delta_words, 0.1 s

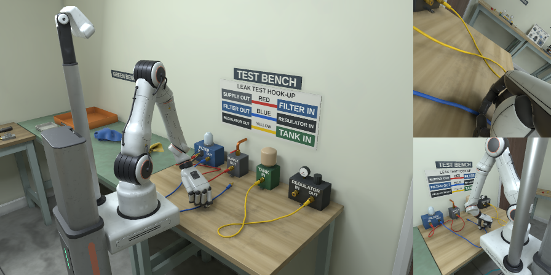R -53 870 1339, 0 100 1, 58 0 -82, 0, tips 25 56 155, 27 76 157, 9 64 89, -15 61 80, -31 60 72. Base. Camera 874, -1 37 93, 100 3 0

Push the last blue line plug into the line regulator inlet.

R left 2 down 4 near 2 cw 1t502517491i502485491m500500500r500500500l501500500
